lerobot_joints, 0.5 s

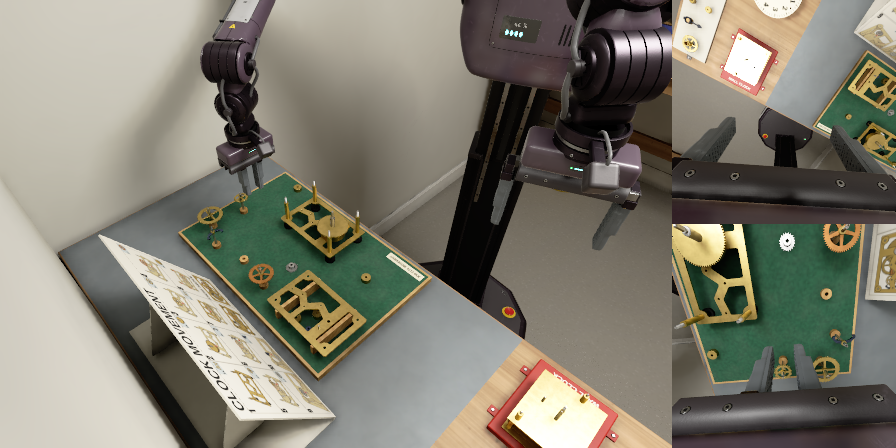R joints 89 88 -110 97 -69 -3 34, 374 -495 164, 1 0 -100, 91 -42 1, 22. L joints 125 11 -120 79 -76 38 154, 540 62 407, 0 0 -100, 0 -100 0, 110. Torso joints 907. Base. Camera 999 -26 811, -64 -28 -71, -38 92 -2
{"right_j1.pos": 89.3, "right_j2.pos": 87.5, "right_j3.pos": -109.8, "right_j4.pos": 97.1, "right_j5.pos": -69.1, "right_j6.pos": -2.6, "right_j7.pos": 33.7, "right_grip.pos": 20, "left_j1.pos": 125.2, "left_j2.pos": 11.3, "left_j3.pos": -119.5, "left_j4.pos": 79.5, "left_j5.pos": -75.6, "left_j6.pos": 37.5, "left_j7.pos": 153.9, "left_grip.pos": 100, "t1.pos": 906.5, "forward.pos": 0.0, "left.pos": 0.0, "turn_left.pos": 0.0}

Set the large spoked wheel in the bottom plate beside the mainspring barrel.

{"right_j1.pos": 88.9, "right_j2.pos": 79.4, "right_j3.pos": -116.9, "right_j4.pos": 70.7, "right_j5.pos": -62.6, "right_j6.pos": 8.5, "right_j7.pos": 18.1, "right_grip.pos": 20, "left_j1.pos": 125.2, "left_j2.pos": 11.4, "left_j3.pos": -119.6, "left_j4.pos": 79.5, "left_j5.pos": -75.5, "left_j6.pos": 37.5, "left_j7.pos": 153.9, "left_grip.pos": 100, "t1.pos": 906.9, "forward.pos": 0.0, "left.pos": 0.1, "turn_left.pos": 0.0}
